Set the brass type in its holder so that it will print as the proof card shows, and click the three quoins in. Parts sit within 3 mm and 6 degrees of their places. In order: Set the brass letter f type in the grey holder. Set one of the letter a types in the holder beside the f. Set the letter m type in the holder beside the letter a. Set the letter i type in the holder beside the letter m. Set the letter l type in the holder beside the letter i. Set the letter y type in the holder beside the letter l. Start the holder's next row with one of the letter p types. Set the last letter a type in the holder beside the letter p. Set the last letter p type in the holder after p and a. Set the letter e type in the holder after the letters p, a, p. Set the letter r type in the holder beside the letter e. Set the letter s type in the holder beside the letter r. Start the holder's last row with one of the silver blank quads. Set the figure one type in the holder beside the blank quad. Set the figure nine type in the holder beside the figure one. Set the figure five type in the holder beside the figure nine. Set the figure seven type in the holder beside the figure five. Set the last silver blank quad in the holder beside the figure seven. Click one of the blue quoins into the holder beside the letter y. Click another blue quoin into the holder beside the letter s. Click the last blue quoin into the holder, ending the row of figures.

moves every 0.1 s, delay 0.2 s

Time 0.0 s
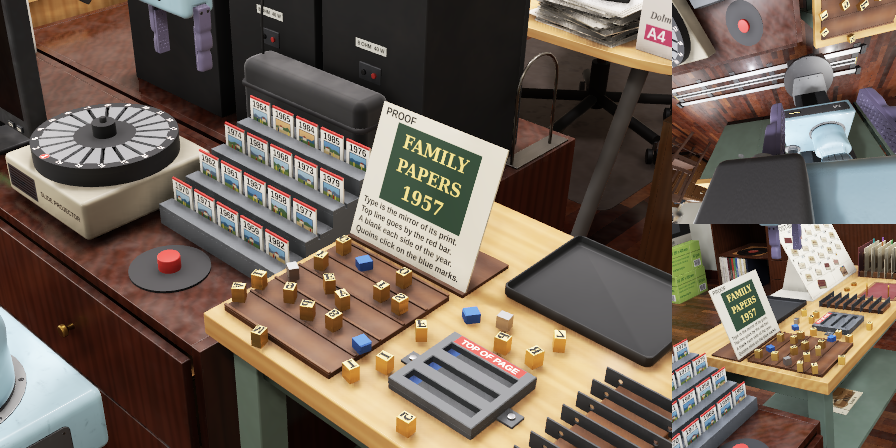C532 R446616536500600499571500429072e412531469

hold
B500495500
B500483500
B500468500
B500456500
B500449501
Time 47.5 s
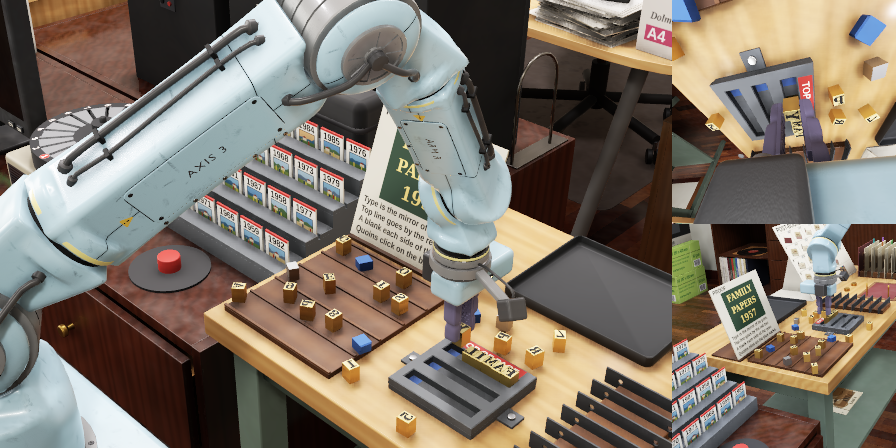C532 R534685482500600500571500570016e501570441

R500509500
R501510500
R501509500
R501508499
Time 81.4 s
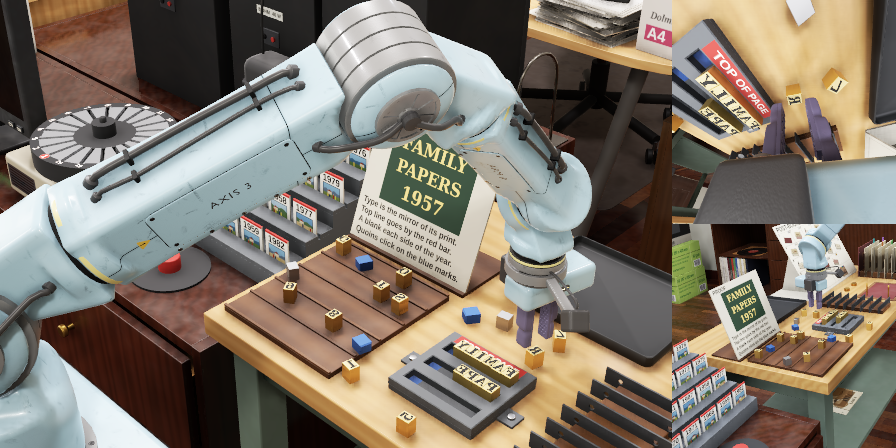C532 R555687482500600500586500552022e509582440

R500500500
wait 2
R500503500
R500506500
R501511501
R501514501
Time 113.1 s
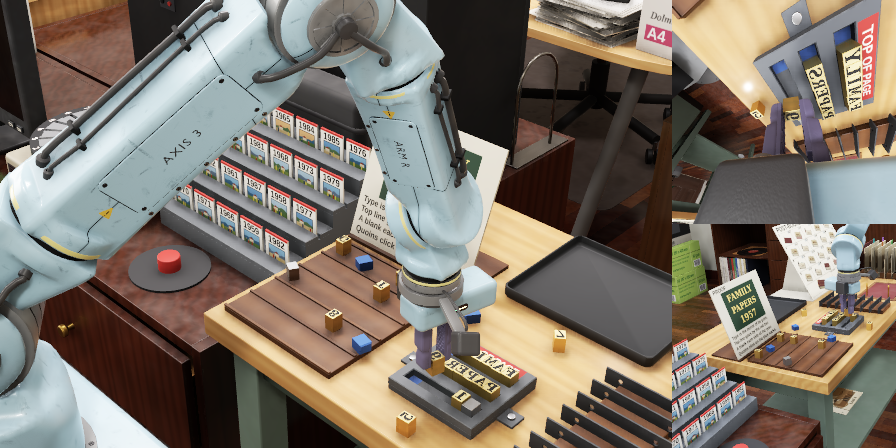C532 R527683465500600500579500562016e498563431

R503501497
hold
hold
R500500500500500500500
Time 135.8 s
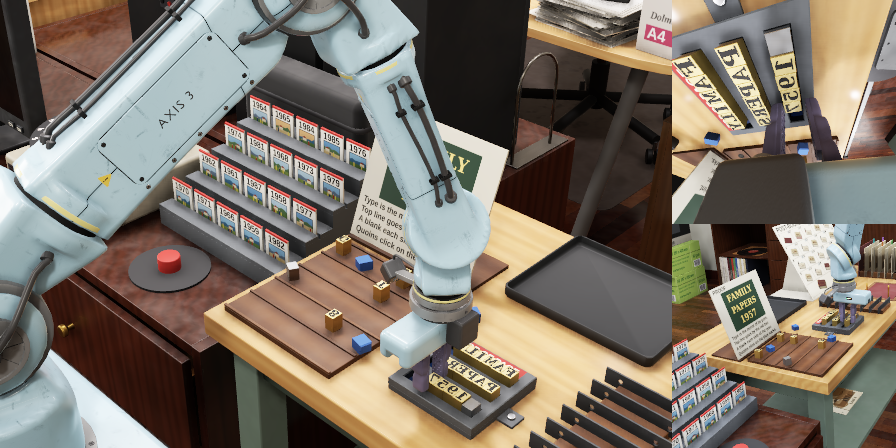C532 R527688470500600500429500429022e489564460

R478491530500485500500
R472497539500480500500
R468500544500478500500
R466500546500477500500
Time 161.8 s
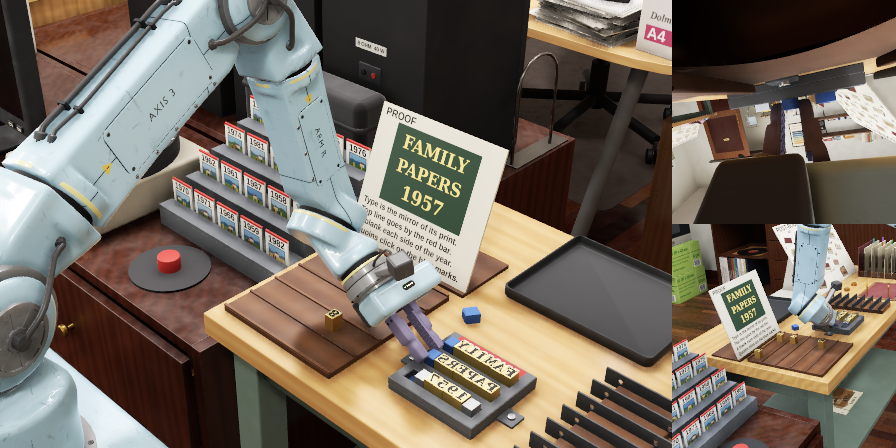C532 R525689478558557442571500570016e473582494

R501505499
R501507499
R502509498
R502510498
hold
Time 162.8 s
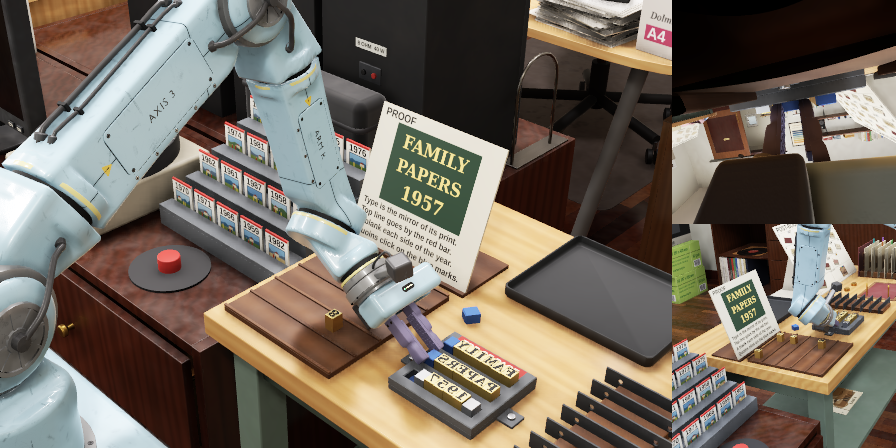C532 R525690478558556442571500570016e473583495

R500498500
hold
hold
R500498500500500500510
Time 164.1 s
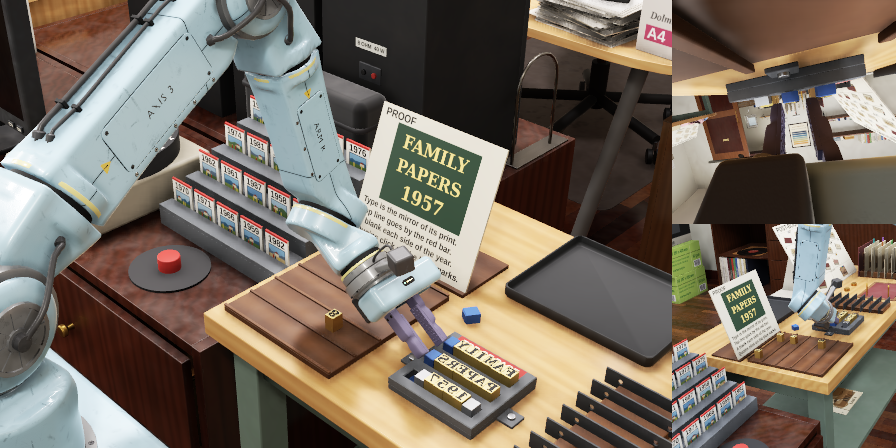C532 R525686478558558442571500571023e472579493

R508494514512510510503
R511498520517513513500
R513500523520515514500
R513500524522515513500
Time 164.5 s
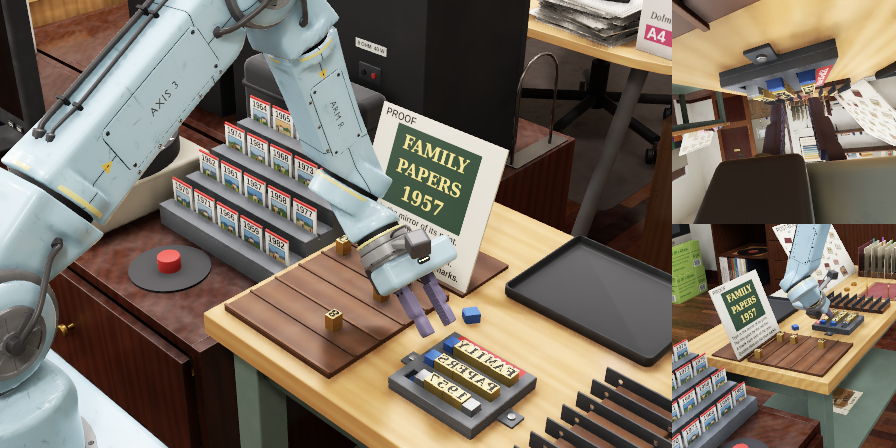C532 R528683485540574446580500560026e479574483

R513501524523515512500
R513503524523516511500
R513505524524516510500
R513506523524515508500
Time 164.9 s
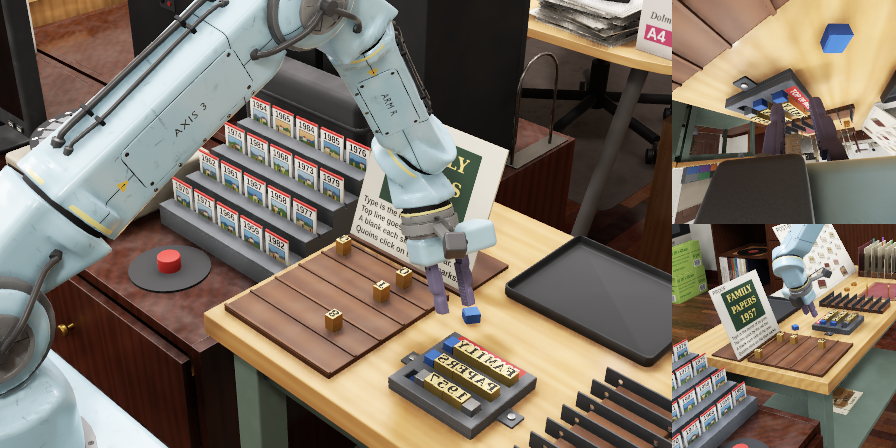C532 R533684495514594468592500539026e492574469

R511507519521513506500
R508507515516510504500
R504506509510506502500
R502504504
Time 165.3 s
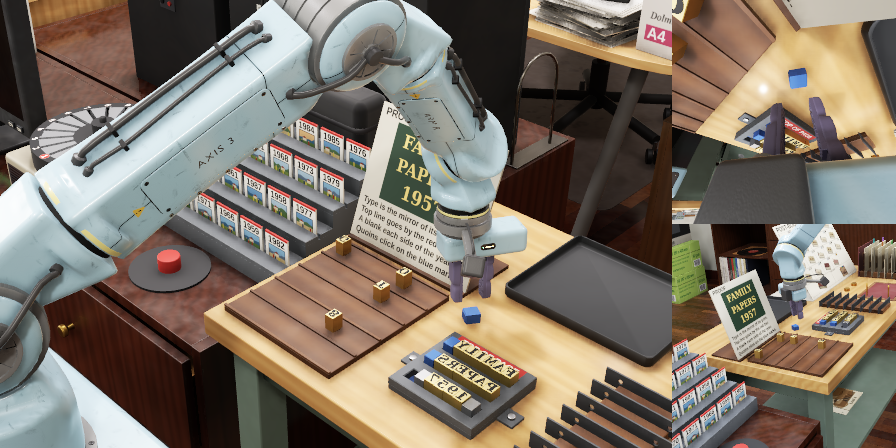C532 R538686504501600496598500521026e501579458

hold
hold
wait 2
R500502500
R499504500
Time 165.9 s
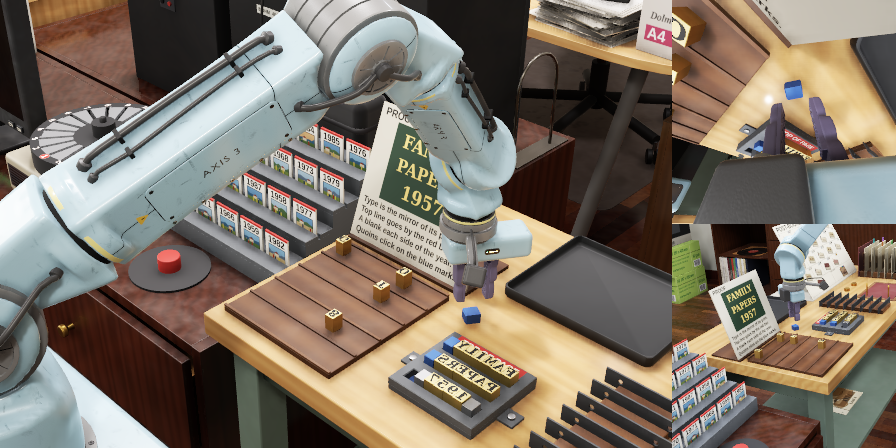C532 R539687505500600500598500519026e502580457

R499509500
R500513500
R501515501
R501514501500501500500
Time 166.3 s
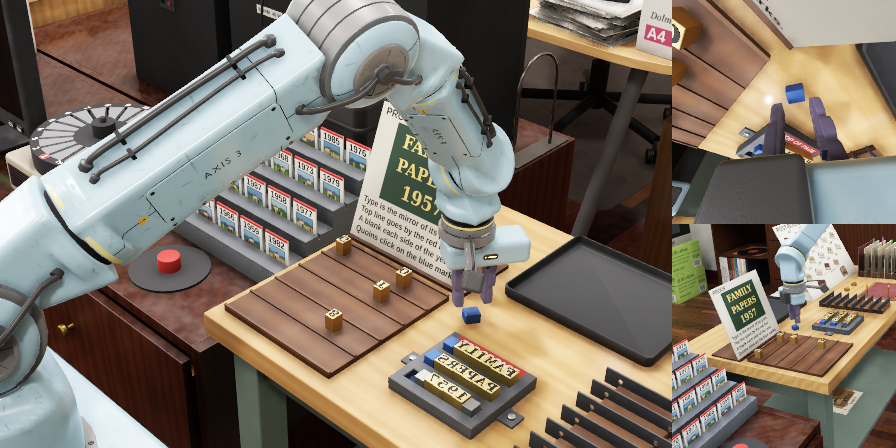C532 R538691505500600500598500519026e503582458

R501510500
R501505500500500500474
R501502500
hold
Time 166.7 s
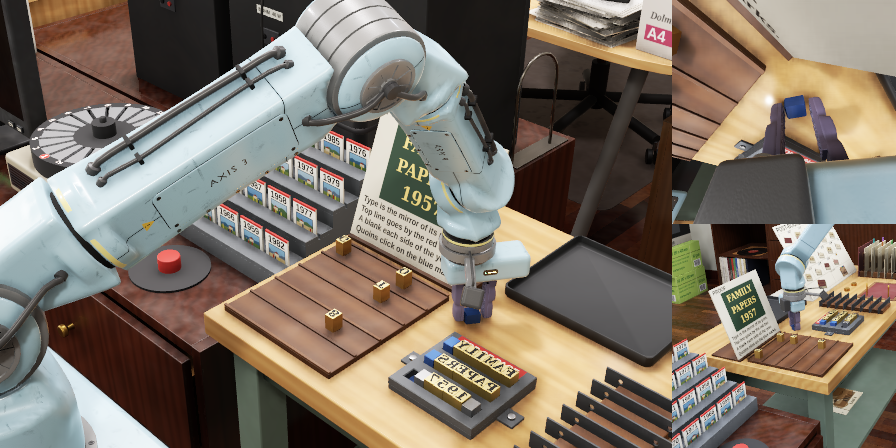C532 R539695505500600500598500518025e504585459

hold
hold
hold
R500500500
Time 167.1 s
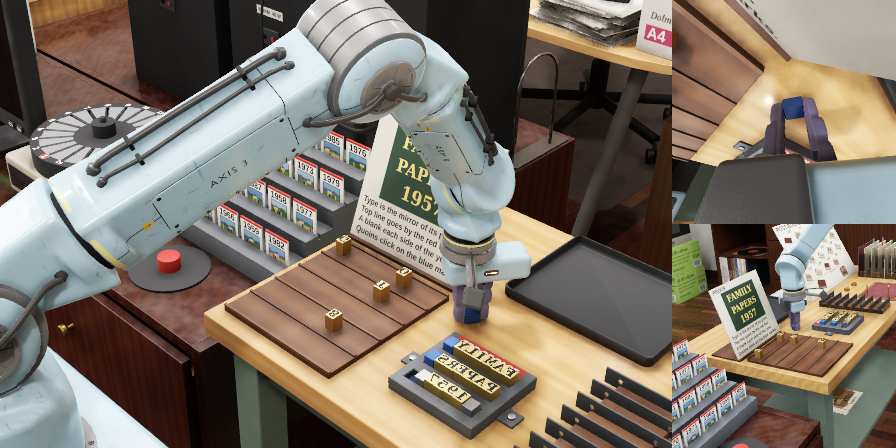C532 R539695505500600500598500518019e504585459

R500498500
R500494500
R499485500501501500500e498491493
R499478501501504500500e495486493
R499478502500512500500e493486499
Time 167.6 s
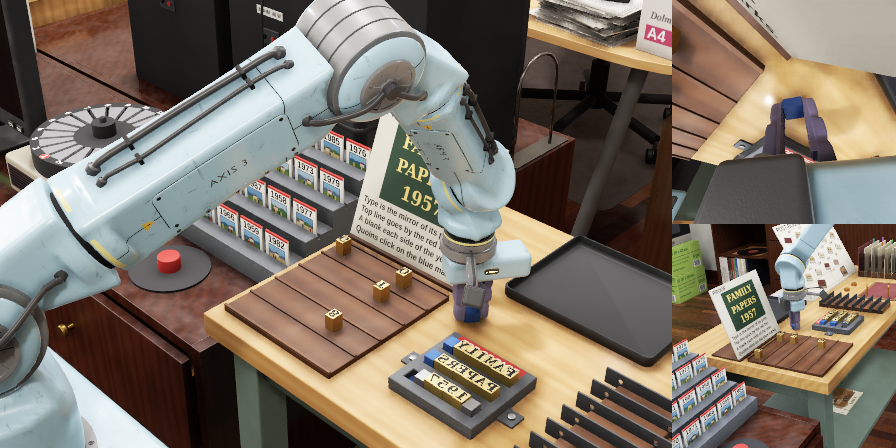C532 R539694505500600500598500518019e504583458

R498483505500521500500
R498491507500531500500
R498497509500538500500
R497502510500541501500
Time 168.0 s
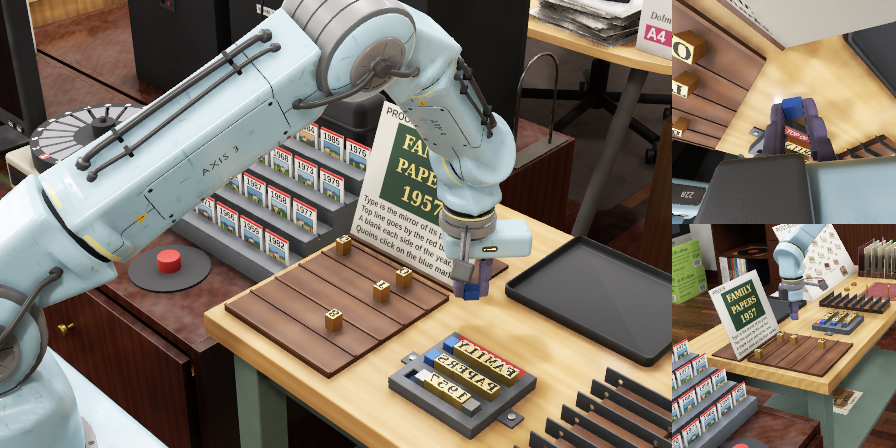C532 R538685506500600500600500494019e500578459

R497504508500538501500
R499504506500529500500
R500503505500521500500
R500502502500511500500
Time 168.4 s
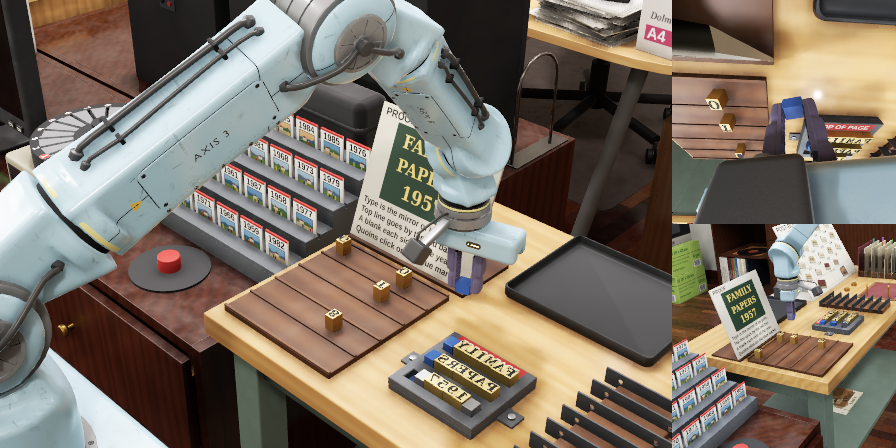C532 R537686510500600500580500440019e496578466

R500501500500504500500
hold
hold
hold
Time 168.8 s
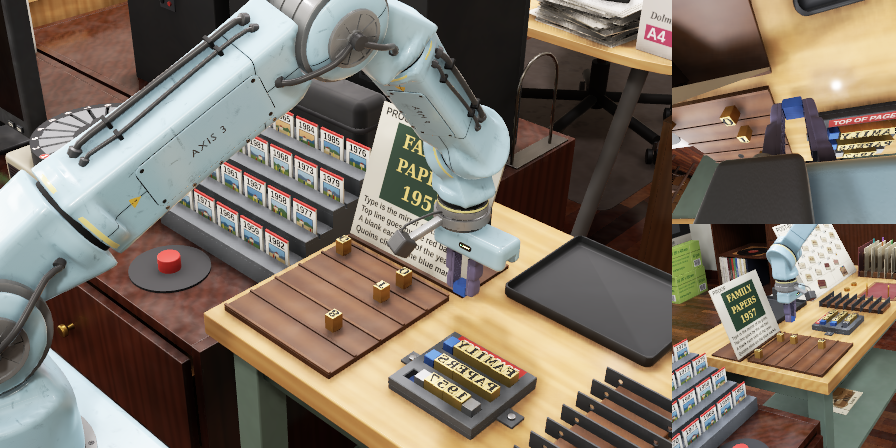C532 R537687511500600500570500429019e496579467

R500501501
R500502501
R500506501
R500509500
R500512500
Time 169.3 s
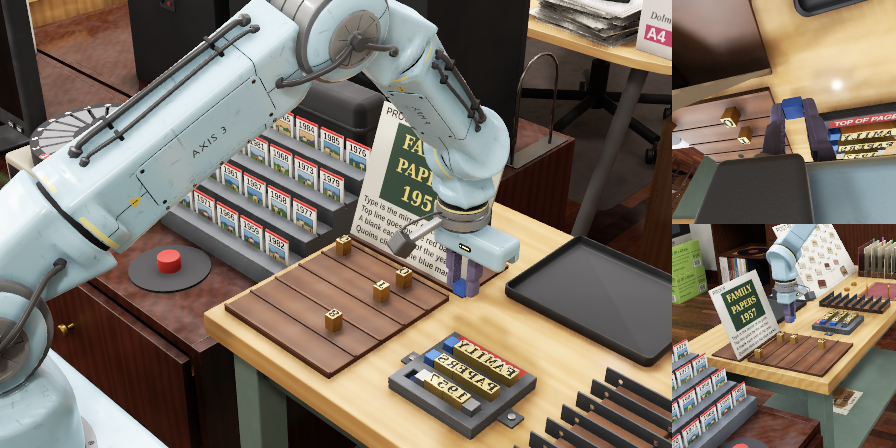C532 R537688511500600500571500429019e496580468

R500513500
R500513500
R500511500
R500507500
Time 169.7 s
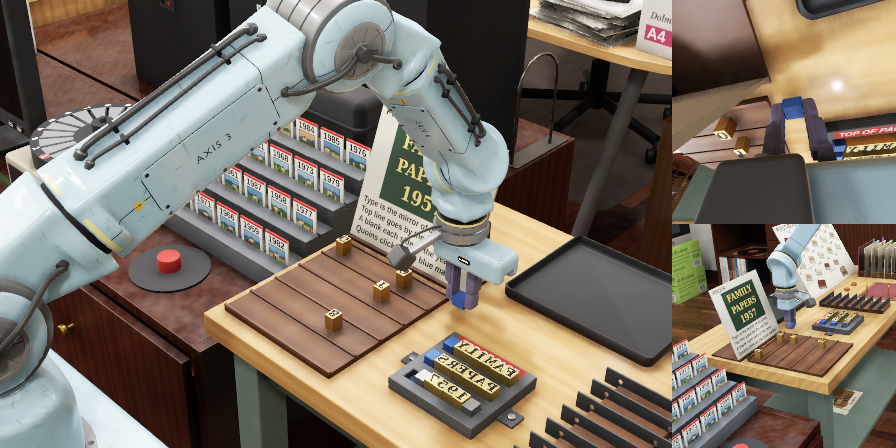C532 R537693511500600500571500429019e498583469

R500503500
hold
hold
R500500500500500500510
R500500500500500500506
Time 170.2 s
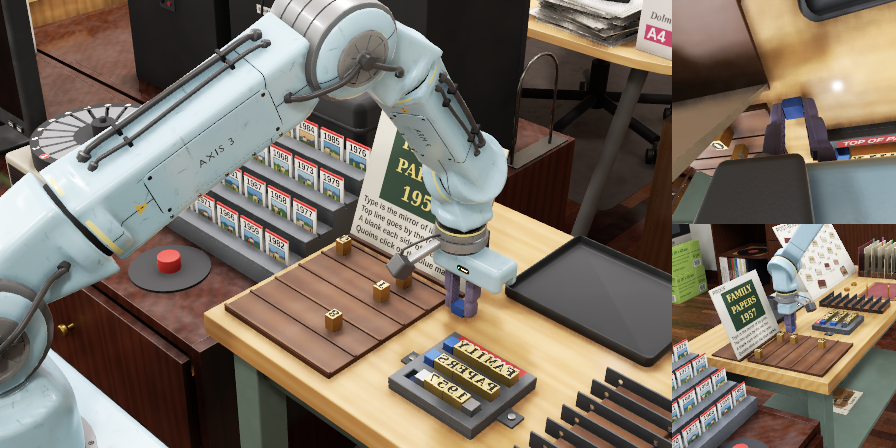C532 R537695511500600500571500429019e498585470

hold
hold
R500499500
R500496501
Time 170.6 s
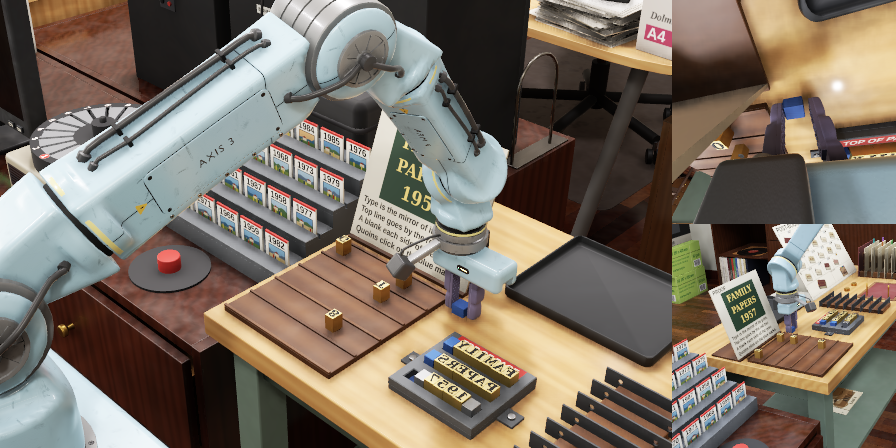C532 R537695511500600500571500429026e498585470

R499489501
R499481500501498499500
R499478498502491497500
R500480497505480495500
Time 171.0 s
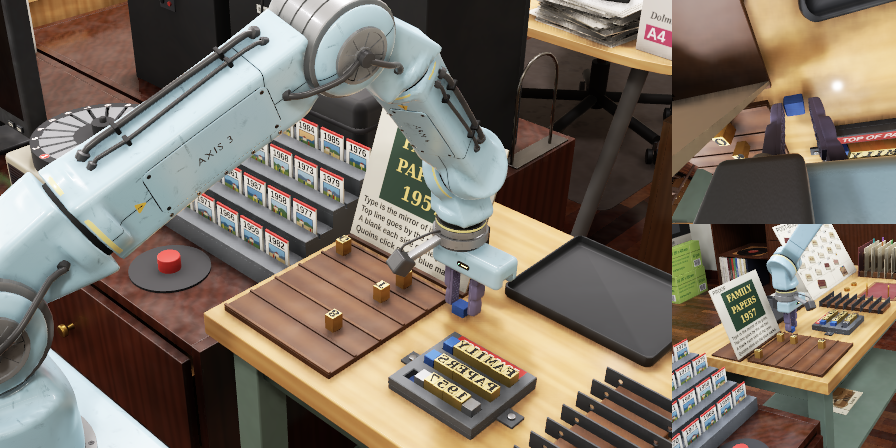C532 R537692511500600500571500429026e497581469

R500487497509468494497
R500494495514457494500
R500499494516454496500
R501501494515457498500
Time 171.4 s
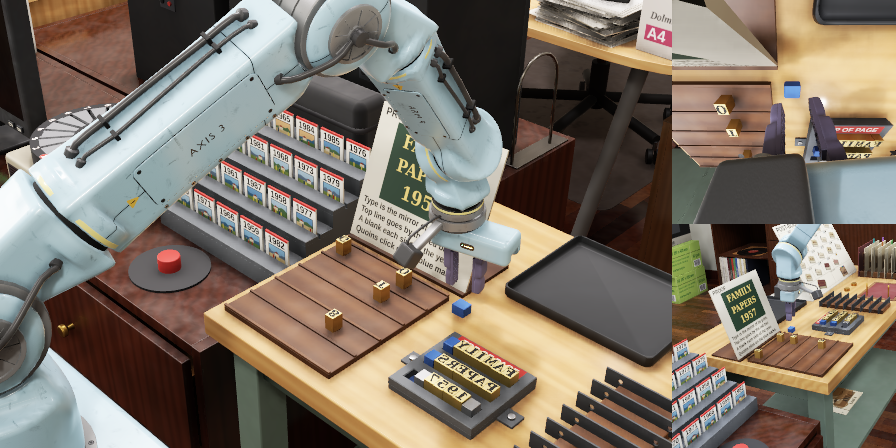C532 R537685510505599512592500460023e499575456

R501501495514460500500
R502502495514463502500e530541444
R503503495512466504500e527549453
R503503496511467505500e521549466
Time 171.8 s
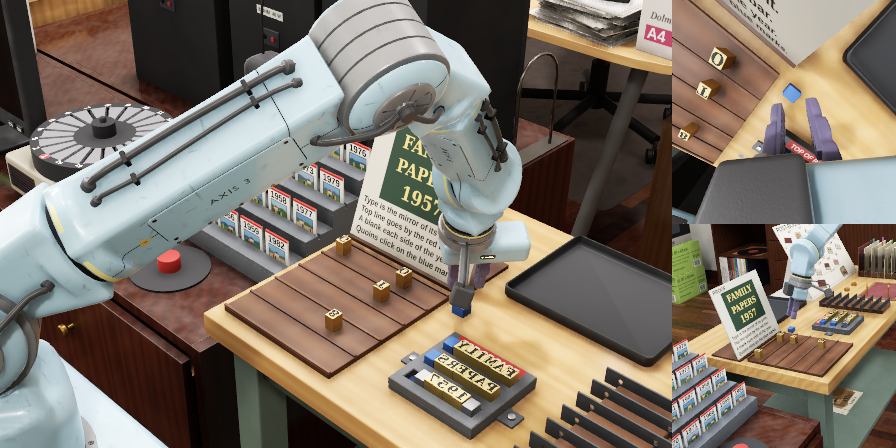C532 R537685508492594533597500523023e513586433

R502503497510471506500e514540482
R501504497508477505500
R500503499504486503500
R501502500501494502500
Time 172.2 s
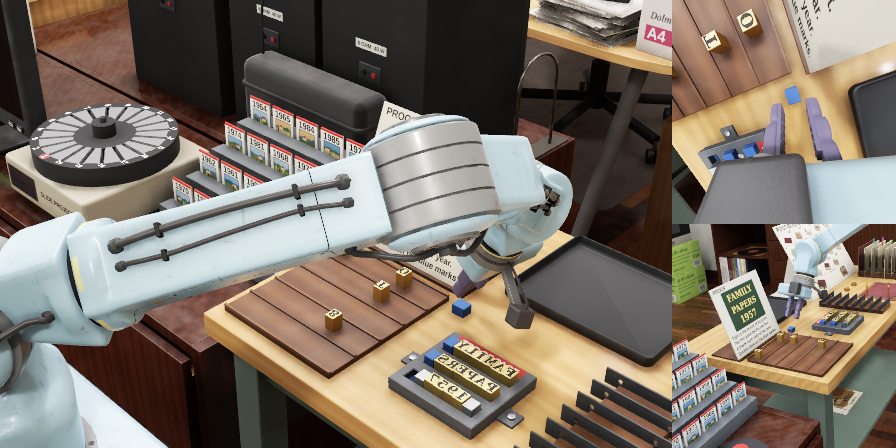C532 R538686506468587539577500564023e519603424

hold
R500500500
hold
hold
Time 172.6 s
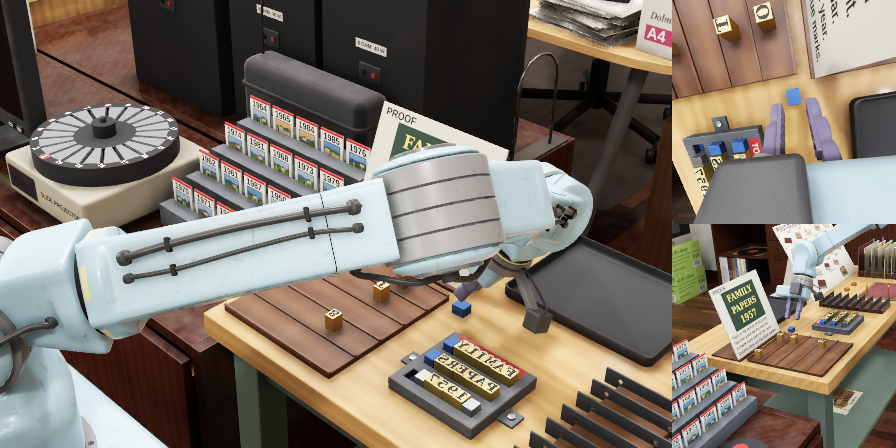C532 R538687506462585537571500571023e520606425

hold
R500502500
R500504500
R500508500500501500500
R500512500
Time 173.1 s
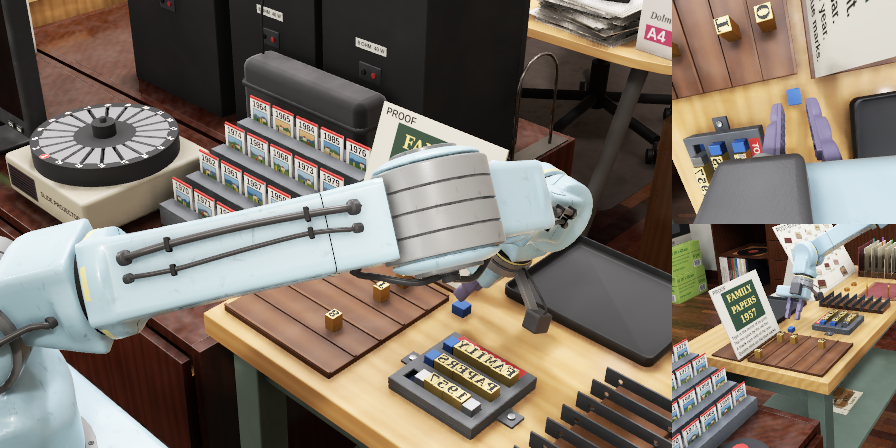C532 R538687506463585537571500571023e520606425

R500514501
R500514501
R501510501
R501505500500500500478
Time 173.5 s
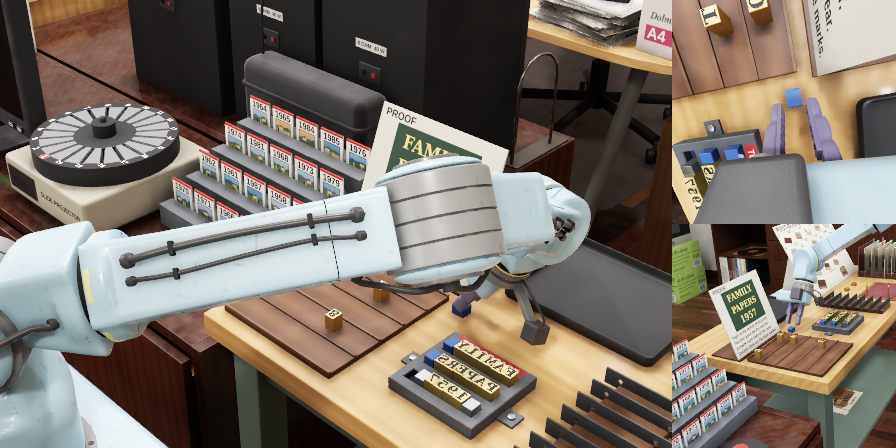C532 R538692506463585538571500570023e521610425

R501502500
hold
hold
hold
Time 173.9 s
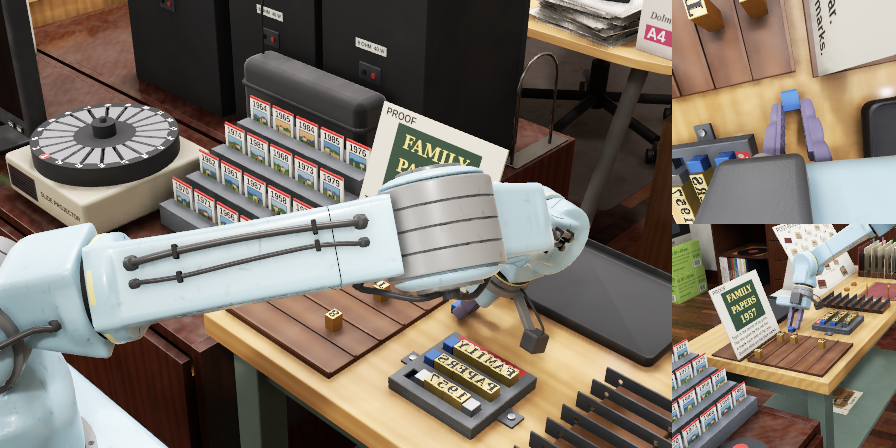C532 R538694507463585537571500570017e521611426

hold
hold
R500498500
R499493500
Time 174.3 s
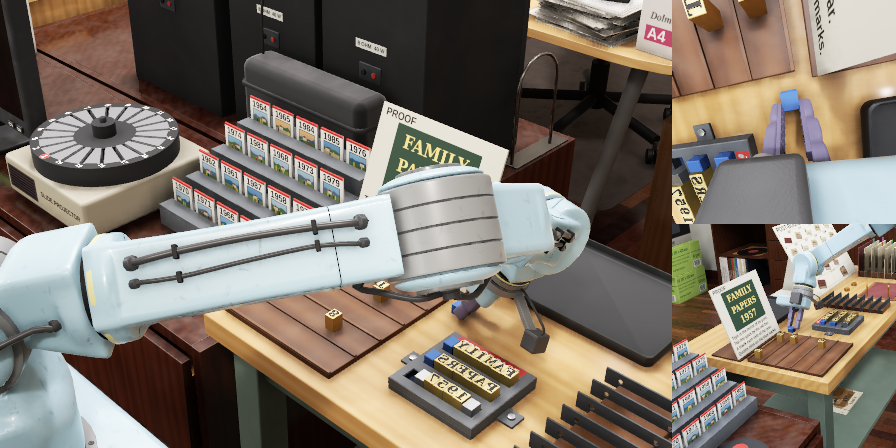C532 R538694507463585538571500570016e521611426

R499482499500500499500
R499474498499500498500
R496472494494500494500
R493476489489500490500
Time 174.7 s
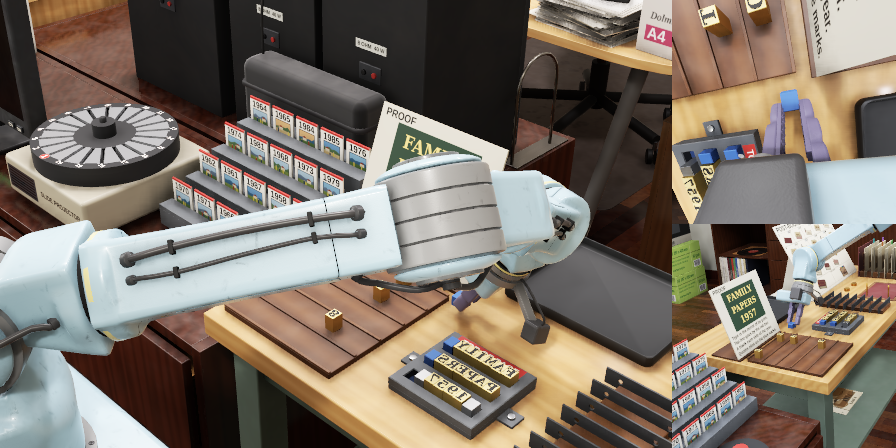C532 R538687506464586537572500570016e520605425

R490483484484500485500
R489493480480500482500e477450523
R487498478478499480500
R487500477478499480500
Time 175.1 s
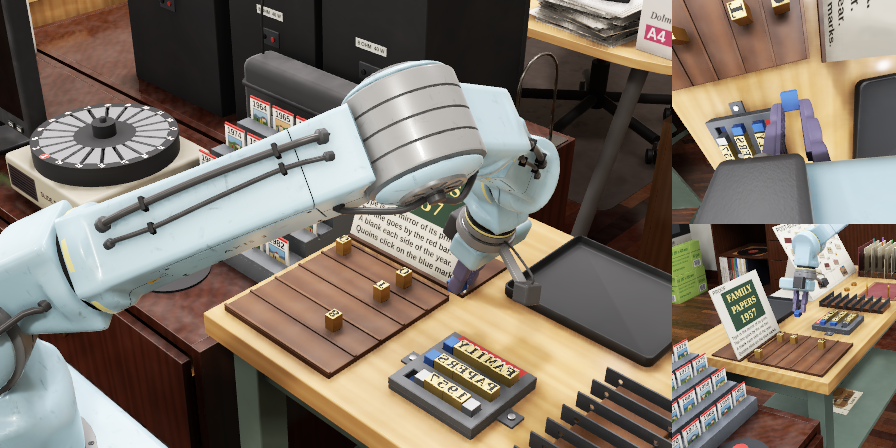C532 R534680499484597517572500570016e512584430

R487500478478500479500
R487499478478500479500
R487499478478500479500
R487500478478500479500e469490548
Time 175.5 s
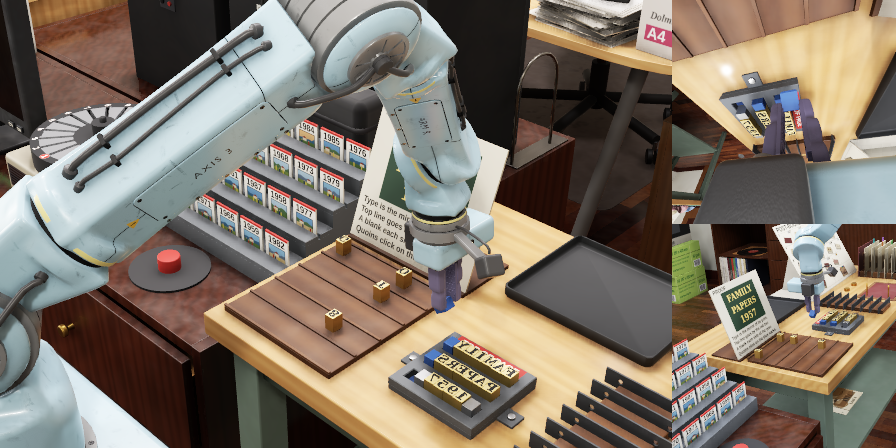C532 R529680489514598485571500570016e497568449

R487501478478500479500e473499547
R487502478478500479500e476507548
R488504478478500480500
R488506480479499481500
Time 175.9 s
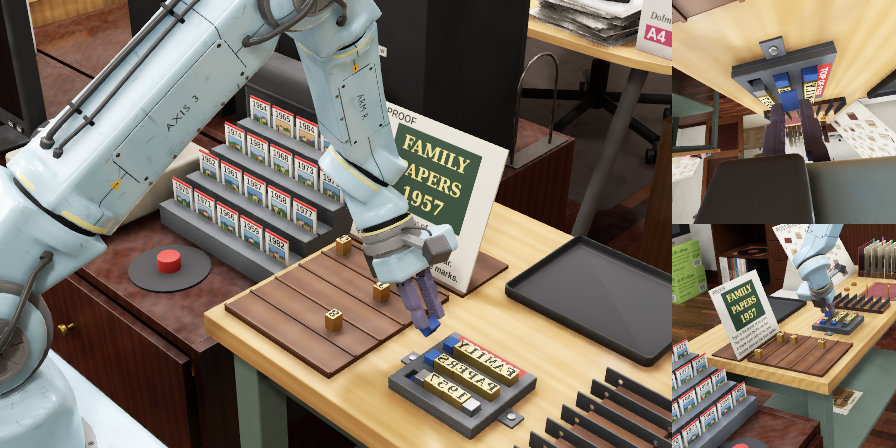C532 R523680479543580457571500570016e485566468

R491506485483499484500
R493505490488500489500
R496503494494500494500
R498502498
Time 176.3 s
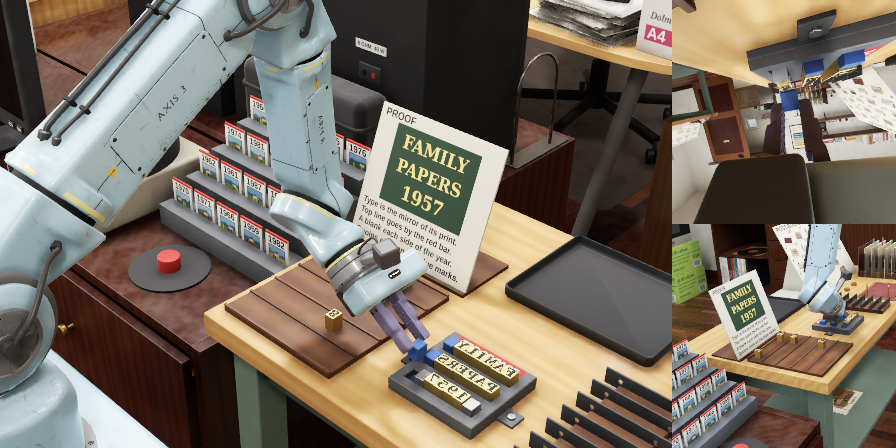C532 R520682472559555441571500571016e479574484

hold
R500501500
hold
hold
R500501500
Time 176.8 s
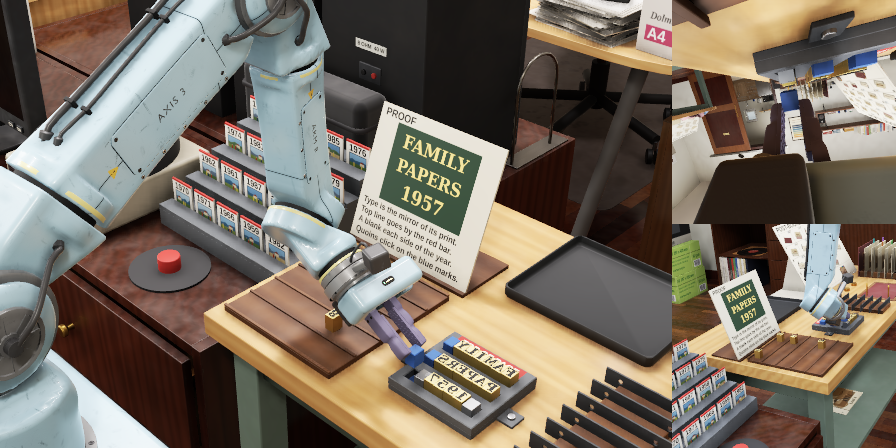C532 R519683472560553440571500571016e478576485

R500502501
R500505501
R500508500
R500510500
R500511500
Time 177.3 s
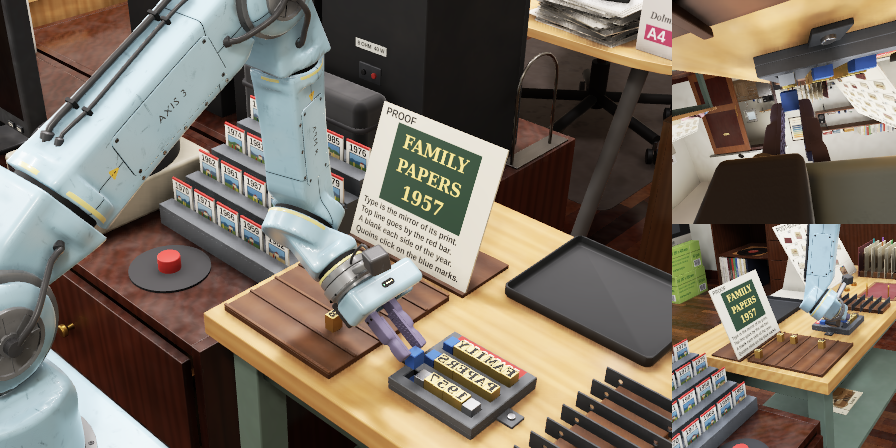C532 R519685472560553440571500571016e479578486

R500510500
R501508500
R501506500
R500504500
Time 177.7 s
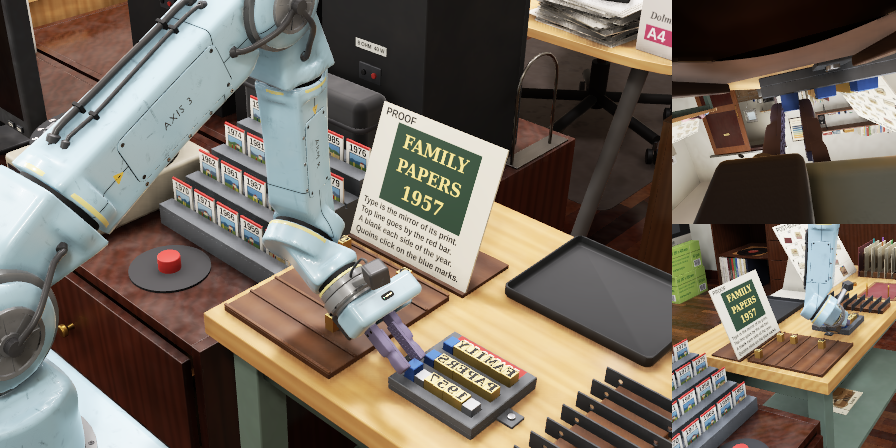C532 R519689472560553440571500571016e480581488

hold
hold
R501505499500500501500
R501507499
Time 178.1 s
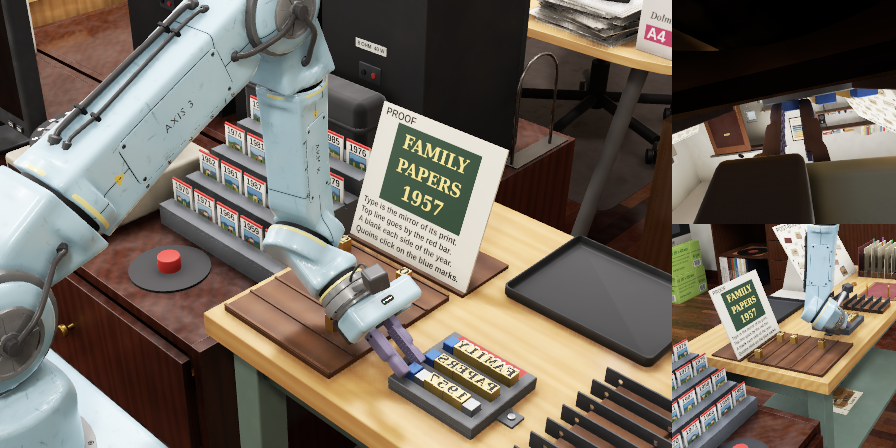C532 R519690472561552440571499571016e480582488

R502509499
R502510498
hold
hold
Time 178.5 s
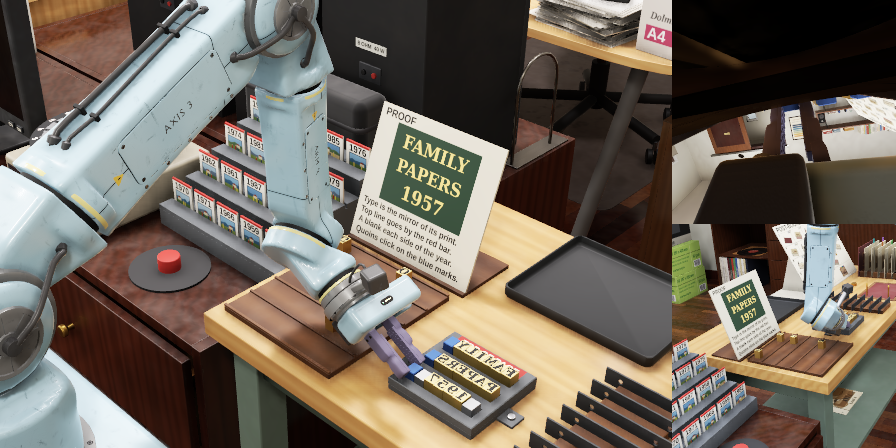C532 R519690472561552440571499571016e480583489

R502507499
R501504500
R501501500
R500498500
hold
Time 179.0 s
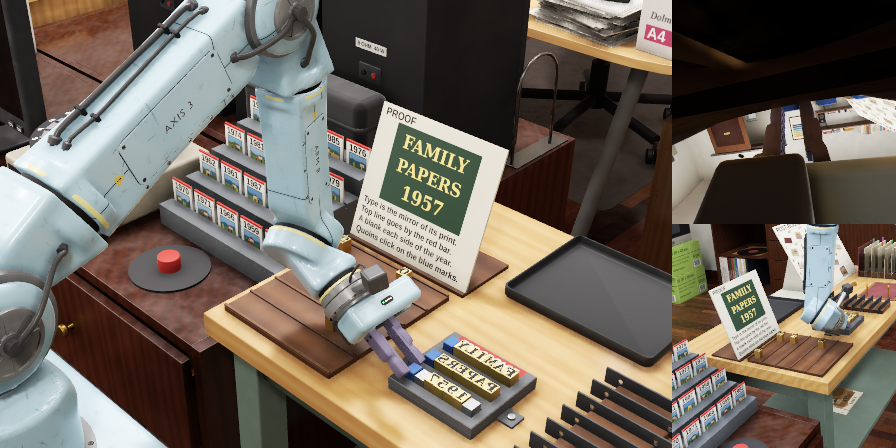C532 R519690472560552440571500571016e480582489

hold
R500498500500501500510
R500498500500501500507
hold
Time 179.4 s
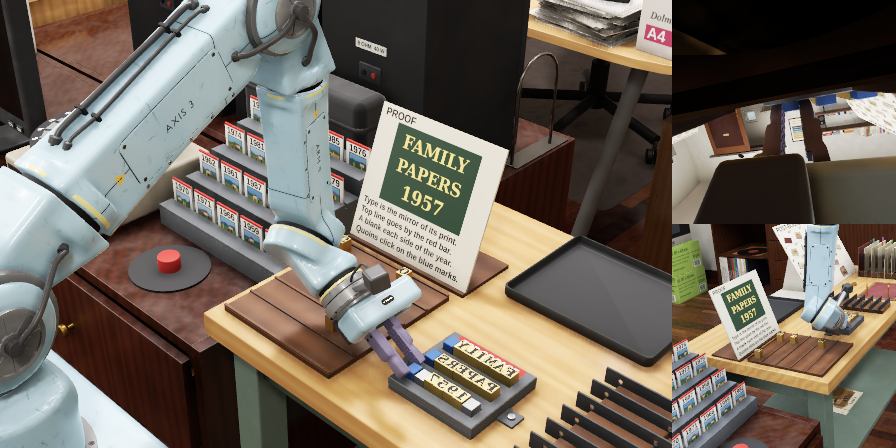C532 R519690472559553440571500570019e480582488

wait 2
R500499500
R499496500
R499490500
R499484500
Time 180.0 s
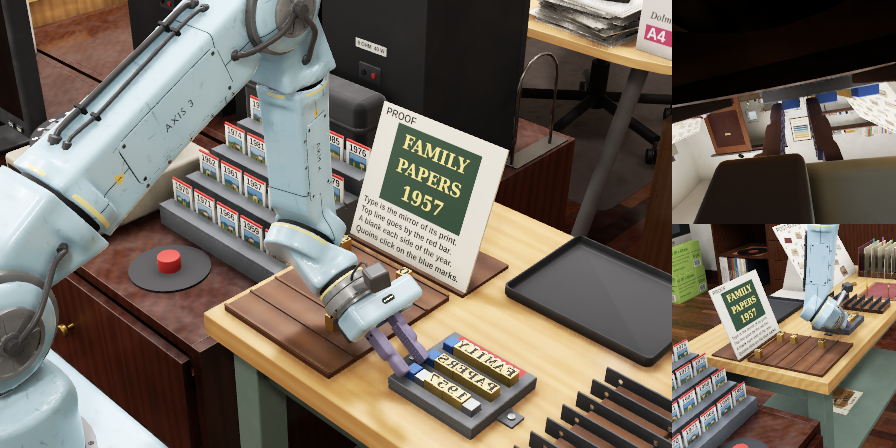C532 R519689472559553440571500570023e480581488

R498476502e493480490
R495470504500500500540
R491468508500500500540
R488469512500500500540
